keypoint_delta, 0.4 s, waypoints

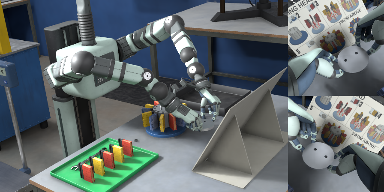R 126 716 1433, 25 93 28, 76 -1 -65, 15, tips 11 20 104, 12 59 105, 5 36 62, -8 28 56. L 185 716 1505, -24 93 -28, -77 -1 64, 15, tips 11 -21 104, 12 -60 106, 5 -37 62, -8 -28 56. Base. Camera 784, -3 37 93, 100 9 0

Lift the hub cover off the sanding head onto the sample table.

R505546502505500499498500505t503501500i501498500m500500501r500500500 L498546495503500497496500502t502500500i501503500m500500499r500500500 B500500500
